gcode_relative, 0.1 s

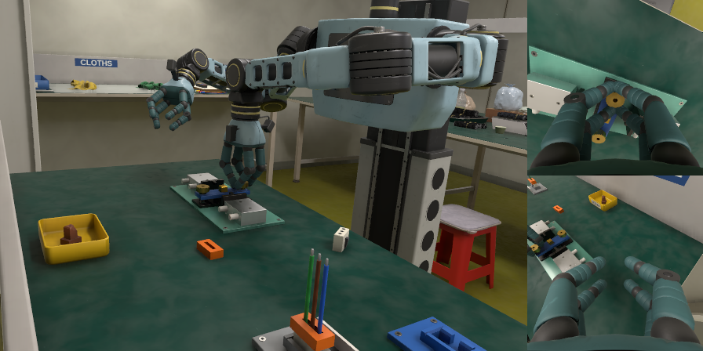R 407 -351 141, 65 48 -59, 59 -81 0, 24, tips 19 -20 131, 19 20 131, -19 21 131, -19 -20 131. L 363 -81 49, 0 0 -100, -17 98 0, 0, tips 19 4 130, 19 -6 131, -19 -5 130, -19 6 131. Base. Camera 934 649 319, -63 -73 -27, -77 64 6

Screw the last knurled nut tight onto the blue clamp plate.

T1 G91 G1 X0.0 Y0.0 Z0.0 A0.0 B0.0 C0.0 S24.4
T2 G91 G1 X0.2 Y-0.4 Z0.0 A0.0 B0.0 C3.8 S0.0
T2 M100 (thumb) 0.4 2.2 0.9
T2 M100 (index) 0.0 -3.0 2.0
T2 M100 (middle) 0.0 -3.3 2.0
T2 M100 (ring) 0.0 3.0 2.0
